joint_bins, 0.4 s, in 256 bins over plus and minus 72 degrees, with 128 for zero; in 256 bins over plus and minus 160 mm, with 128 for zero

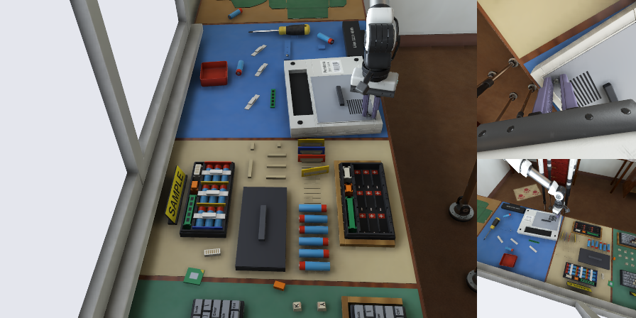R joints 33 105 -112 123 -90 63 -167, 606 158 813, 1 0 -100, 96 -27 1, 14. Torso joints 639. Base. Camera 813 1228 1679, 11 -71 -69, -99 -7 -8

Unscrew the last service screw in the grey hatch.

128 128 128 128 129 128 194 31 128 128 128 128
